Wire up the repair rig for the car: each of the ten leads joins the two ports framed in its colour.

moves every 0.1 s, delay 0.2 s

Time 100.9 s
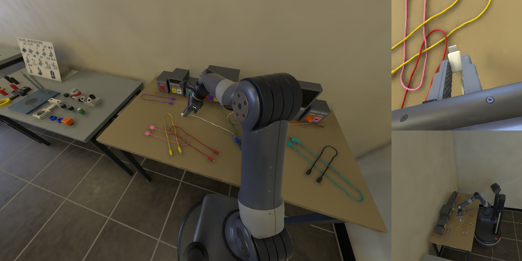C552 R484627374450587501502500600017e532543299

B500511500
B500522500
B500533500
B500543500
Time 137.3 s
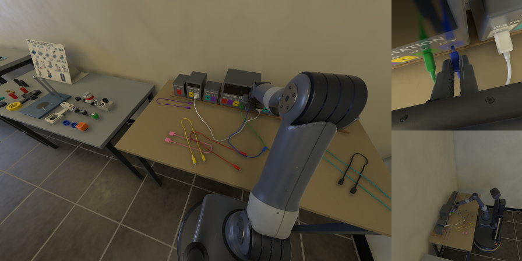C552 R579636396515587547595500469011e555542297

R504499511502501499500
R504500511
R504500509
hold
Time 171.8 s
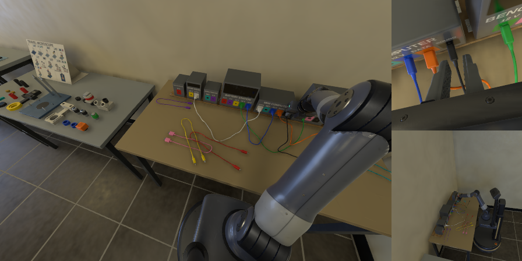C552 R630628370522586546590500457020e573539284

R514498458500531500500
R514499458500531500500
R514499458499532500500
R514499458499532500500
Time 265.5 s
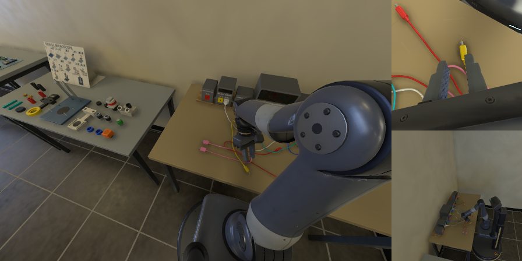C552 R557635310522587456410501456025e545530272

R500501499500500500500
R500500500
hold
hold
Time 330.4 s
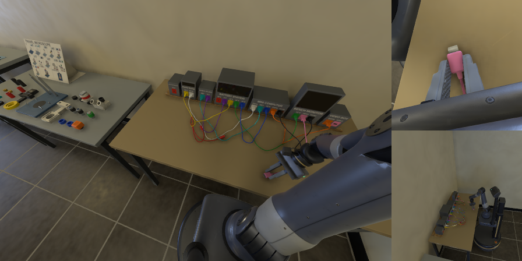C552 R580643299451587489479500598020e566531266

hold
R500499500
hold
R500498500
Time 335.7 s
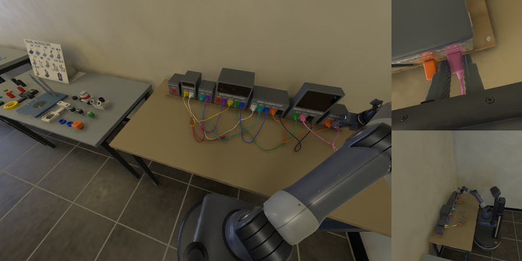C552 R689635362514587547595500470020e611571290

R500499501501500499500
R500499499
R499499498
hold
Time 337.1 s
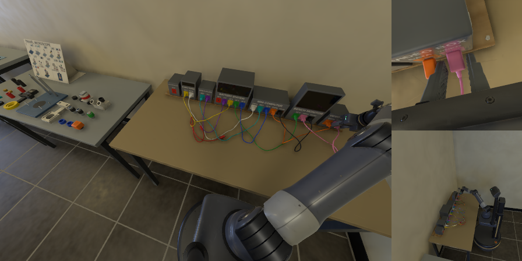C552 R689635361515587548595500470029e610569288

R494483483
R493484480
R493489482
R496494488
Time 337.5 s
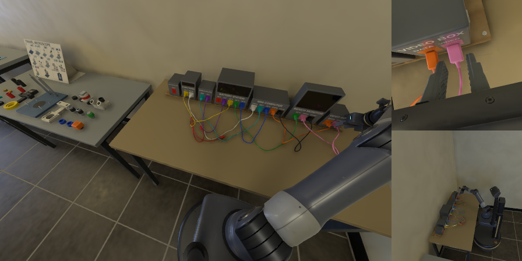C552 R687628354515587548595500470029e607562284

R498497495
hold
hold
hold
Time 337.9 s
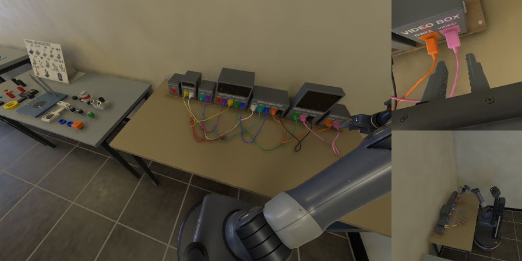C552 R686627351515587548595500470029e606559282

B500504500
B500515500
B499530500
B499544500
B499553500
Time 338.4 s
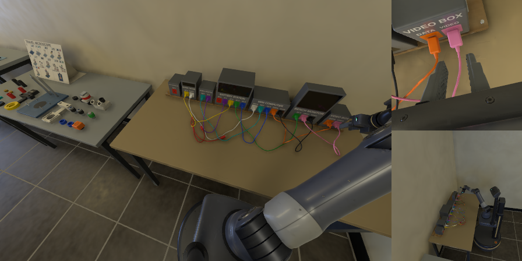C552 R686627352515587548595500470029e603559283

B499556500
B499554501
B499547501
B499536500
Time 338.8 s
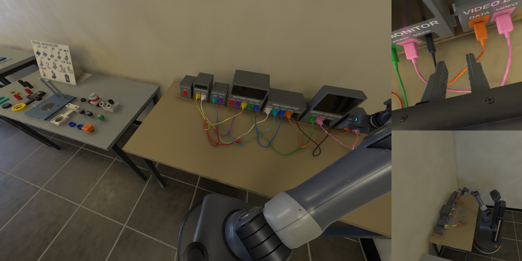C552 R686627352515587548595500470029e603559283

B499522500
hold
hold
hold
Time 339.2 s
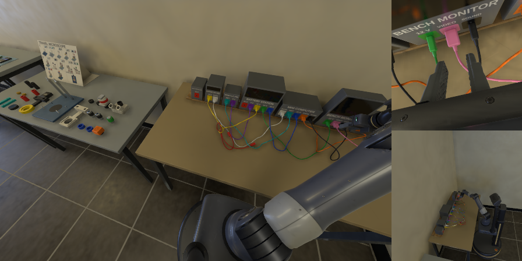C552 R686627351515587547595500470029e606559282

hold
hold
R491499498500500500484
R482499497500501500500
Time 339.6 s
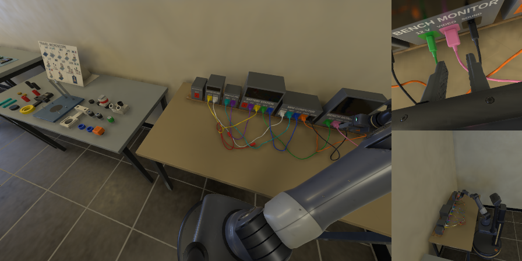C552 R686627351515587548595500470029e606559282

R470498497499503500500
R461499495498506500500
R452499493497511501500
R446499492496516502500
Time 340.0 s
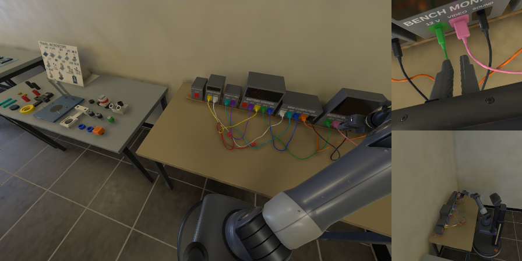C552 R677627351517587546594500467013e597550280

R443499492496518502500
R442499492496518503500
R442500491496518503500
R442500491496518503500
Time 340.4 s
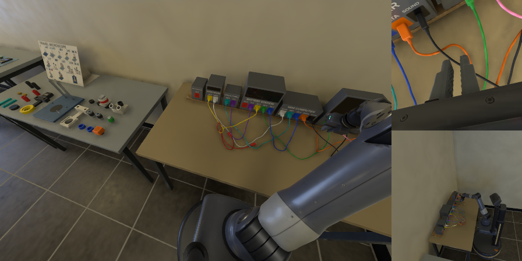C552 R650627347525590535582500442013e579538277

R442500492496519504500
R442500492496519505500
R443500492497519505500
R443500491497519505500
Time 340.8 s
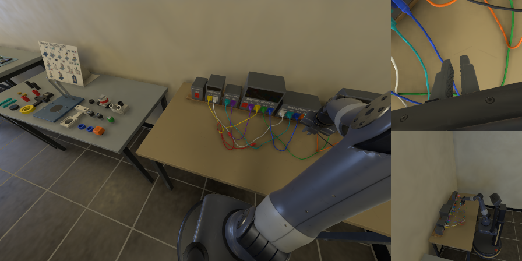C552 R628628344528593524565500424013e564532272

R442500492497519505500
R441500492498519505500
R441500492498519505500
R442500492498519506500
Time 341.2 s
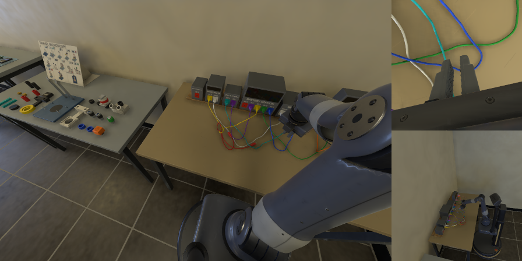C552 R600628340527596511539500408013e554529268

R442500493499519506500
R441500493500519506500
R441503493500518506500
R442507494500518506500
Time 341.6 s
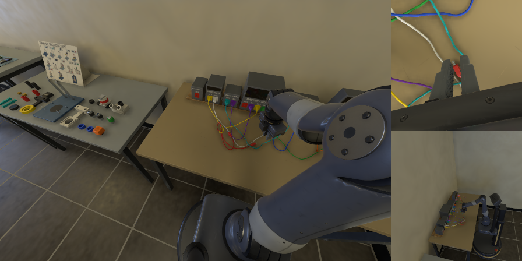C552 R578628338523597504515500401013e548528264

R451515494500514505500
R464523495500509504500
R481523497
R495519499
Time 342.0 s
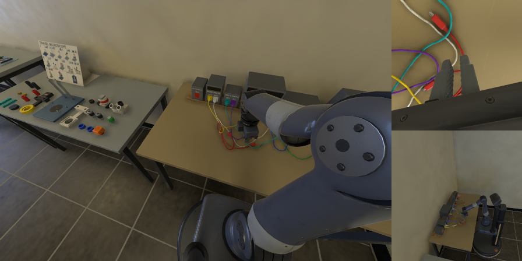C552 R555633335517599499492501400013e545528266

R501511500500501501500
hold
hold
hold
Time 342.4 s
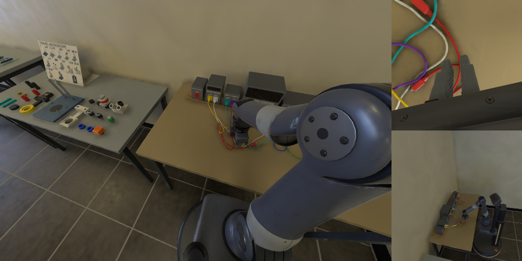C552 R552640334515599499489500401013e545529270

hold
hold
R502500499
hold
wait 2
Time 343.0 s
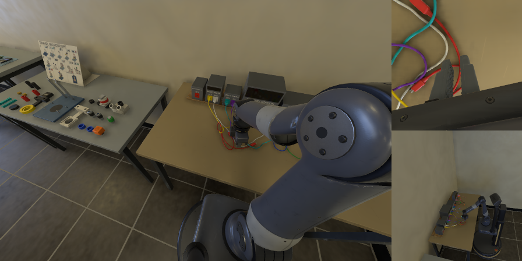C552 R553640334515599499489500401013e545529270

R501506499
R501512498500499500500
R500515498
R500514498
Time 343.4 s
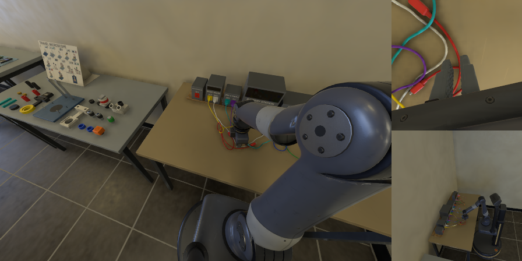C552 R553642334515599499490500401013e545529271

R500512499
R501508500
R501505500
R500503499
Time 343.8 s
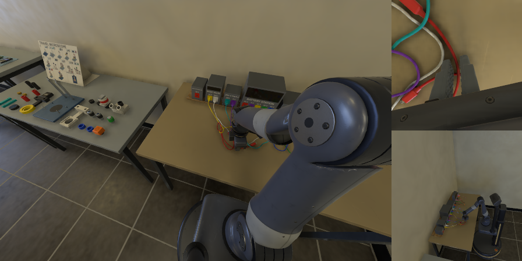C552 R553648334515599499490500400013e545531275

hold
hold
R501499500500500500487
hold
hold
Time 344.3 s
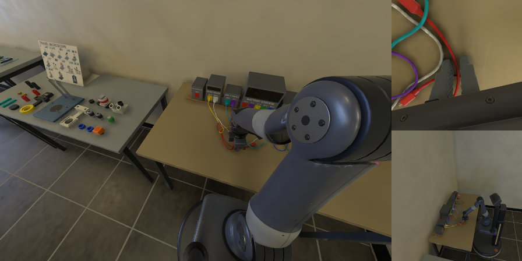C552 R553648334515599499490500400012e545531276

hold
hold
R500496499
R500494499
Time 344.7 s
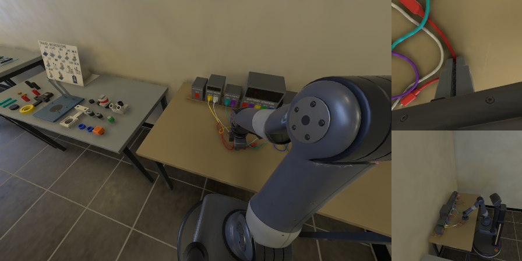C552 R553648334515599499490500400003e545531276

R500495499
hold
hold
hold
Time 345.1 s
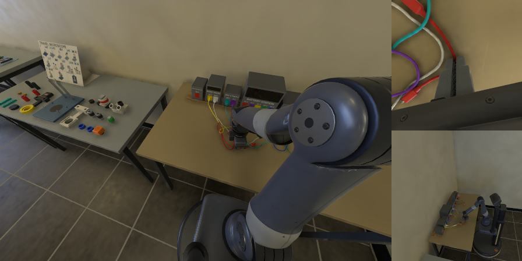C552 R553647334515599499490500400003e545530274

R497499500
R493499500
R488498499500501500500
R483497499
R479497499
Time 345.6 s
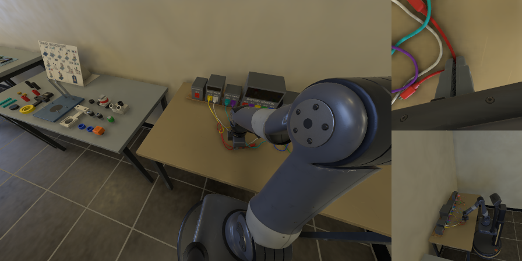C552 R550646334515599498490500401003e544530274

R476497498
R475496496500502501500
R474496496500504501500
R475496495500506500500
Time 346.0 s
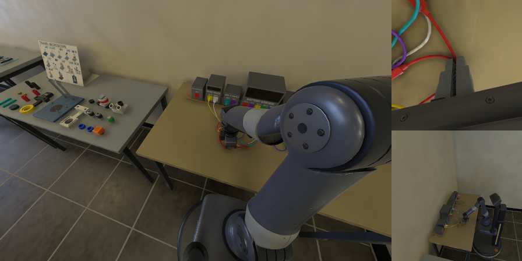C552 R538645333515599498487500401003e541530273

R475495494500507500500
R476495494500507501500
R476496494500508501500
R475498494500508500500
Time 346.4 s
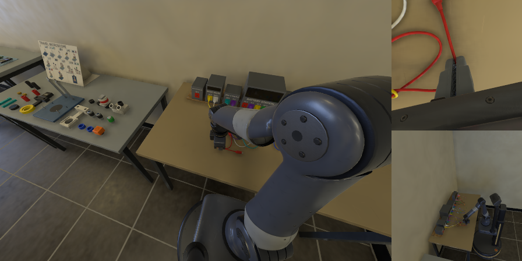C552 R528643331515599497479500402003e538530272

R474499494500508500500
R474500495500508500500
R475500497500508500500
R475502497500508501500
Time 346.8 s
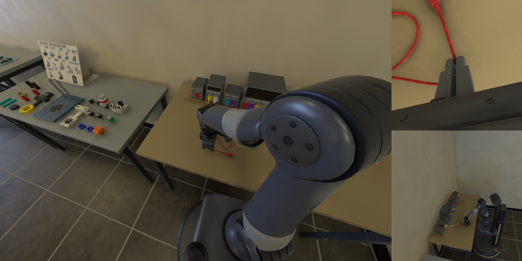C552 R515643329514599495465500406003e534531273

R475502497500508501500
R477503498500507500500
R480503498500506500500
R486502498500504501500
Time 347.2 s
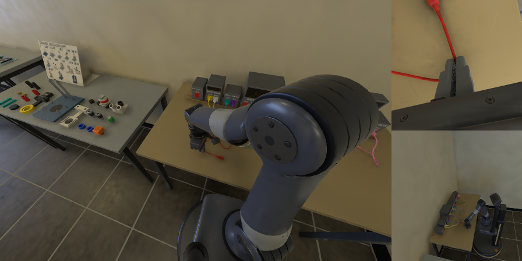C552 R505644328514599493455500411003e530532275

R491501499500502501500
R496500500500501500500
hold
hold
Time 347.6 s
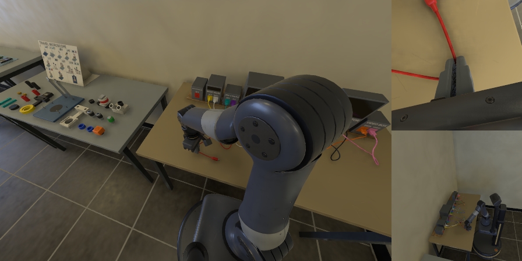C552 R501644328513599493452500412003e527533277

R502502505
R504505510
R505507511
R504507508500500500515
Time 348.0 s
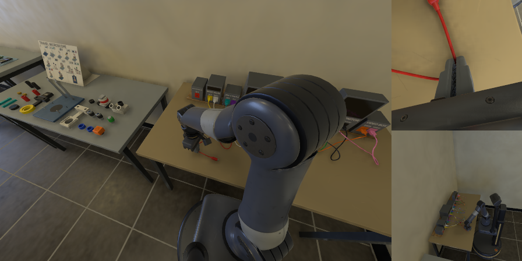C552 R502646330513599492452500412003e527534279

R502504504
R501501501
hold
R501498499500500500509
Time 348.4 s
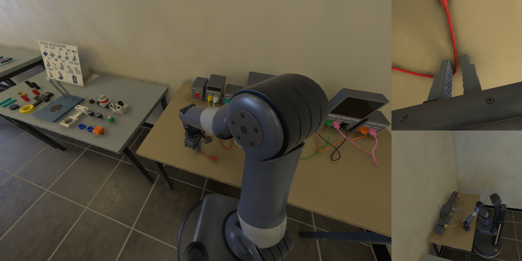C552 R502648332513599492452500412018e526535281

R502491499499500498500
R506483497498499495500
R516477492496495490500
R526476487493491486500
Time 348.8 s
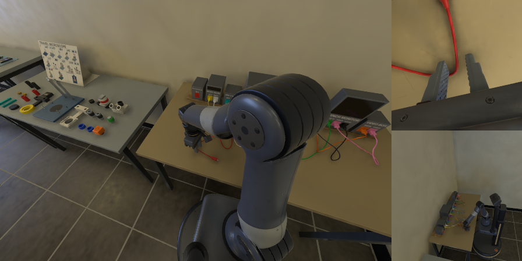C552 R503644332517598491452500412027e527534280

R533481483492487483500
R534489483493486483500
R529496486496489487500
R520501490498493492500
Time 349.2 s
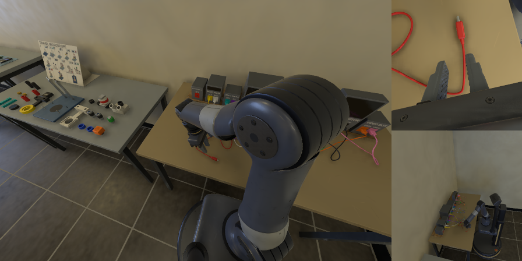C552 R516636325541590486468500405027e527533276

R510502495499496496500
R503501498
hold
hold
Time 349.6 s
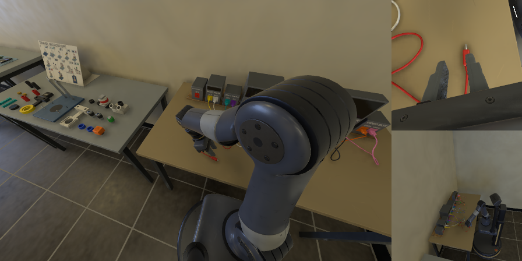C552 R521637323548587488475500403027e527533275

R501504497500506500497
R501509494500512500500
R501511493500515500500
R501510493500514500500
R501512495500509500500
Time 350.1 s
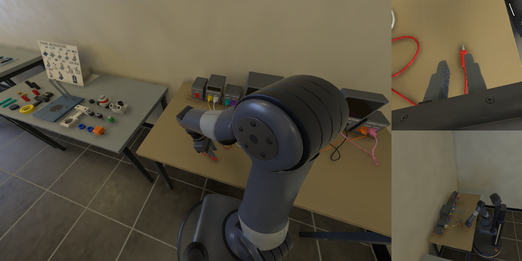C552 R521640321546586481461500408024e527534278

R502514497
R502513498
R501508499
R501504499
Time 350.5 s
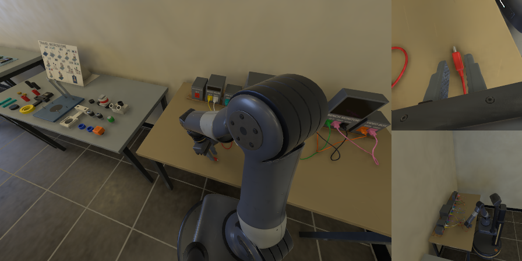C552 R522645320545586477454500411024e525536282

R501502499
hold
hold
R501499500500500501476
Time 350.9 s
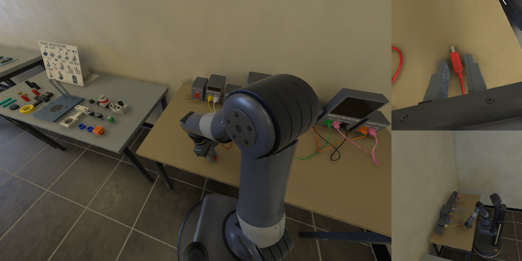C552 R522647319545586477454500411024e525536283

hold
hold
R500500499
R500499499
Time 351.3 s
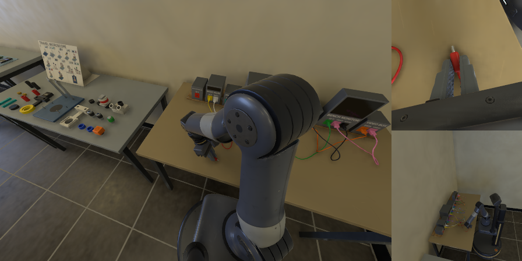C552 R522647320544587477454500411011e525536282

R500494499
R501487500
R501480500
R501477500
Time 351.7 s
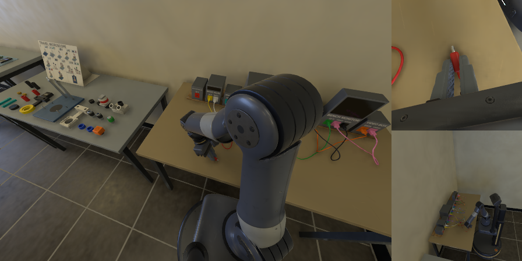C552 R522644320544587477454500411011e526535281

R501484499
hold
hold
hold
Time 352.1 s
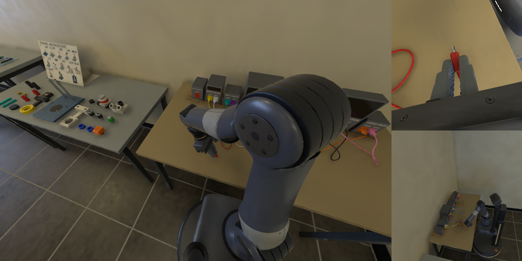C552 R522638320544587477454500411011e528533277

R495496504500496500500
R488492508500491500500
R481490512500484499500
R477488517500478500500
R474487523500473500500
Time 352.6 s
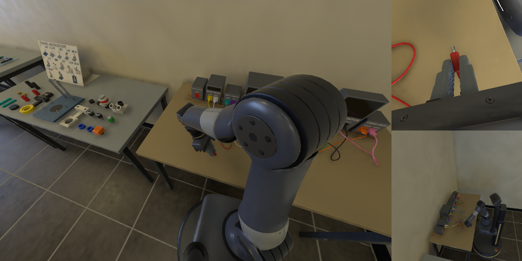C552 R517635323547586483467500406011e526534277

R473487528500470500500
R470488533500469500500
R469489539500469500500
R469492546500469500500
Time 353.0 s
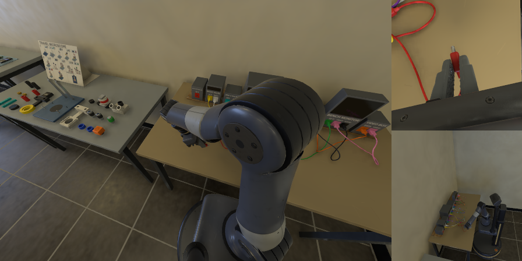C552 R504630335550586504509500400011e520535277

R470494552500468501500
R474497554500468501500
R479499556500469500500
R486502559501470500500
